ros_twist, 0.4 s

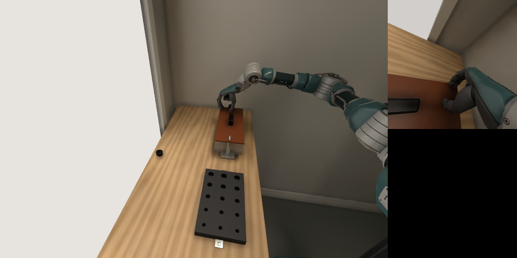R 436 -591 971, -1 0 -100, 84 -54 0, 37, tips 19 21 125, 23 74 126, 7 73 126, -10 40 66, -21 39 59. Base. Camera 546 247 1439, 6 -81 -59, -100 -6 -1

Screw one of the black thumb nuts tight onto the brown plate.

twist: {linear: {x: -0.044, y: -0.094, z: 0.001}, angular: {x: 0.00, y: 0.00, z: 0.00}}
gripper: {position: 0.037}
thumb: {thumb_x: -0.021, thumb_y: -0.024, thumb_z: 0.003}
index: {index_x: 0.000, index_y: 0.000, index_z: 0.000}
middle: {middle_x: 0.000, middle_y: 0.000, middle_z: 0.000}
ring: {ring_x: 0.000, ring_y: 0.000, ring_z: 0.000}
little: {little_x: 0.000, little_y: 0.000, little_z: 0.000}
cmd_vel: {linear: {x: 0.001, y: 0.000}, angular: {z: -0.005}}
